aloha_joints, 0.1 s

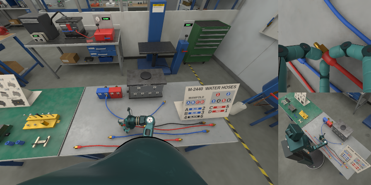R joints 0 -5 102 81 -98 96, 329 200 37, -7 64 -76, 8 -76 -64, 16, tips 0 -14 134, 15 9 136, -15 9 136. Torso joints 727. Base. Camera 104 17 767, 61 14 -78, 22 -98 0
[0.007, -0.080, 1.779, 1.413, -1.705, 1.684, 0.11, 0.000, -0.014, 0.134, 0.015, 0.009, 0.136, -0.015, 0.009, 0.136, 0.727, 0.000, 0.000, 0.000]

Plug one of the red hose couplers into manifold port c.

[0.008, -0.080, 1.778, 1.415, -1.706, 1.684, 0.01, 0.000, -0.013, 0.134, 0.006, 0.004, 0.130, -0.007, 0.004, 0.131, 0.728, 0.000, 0.000, 0.000]
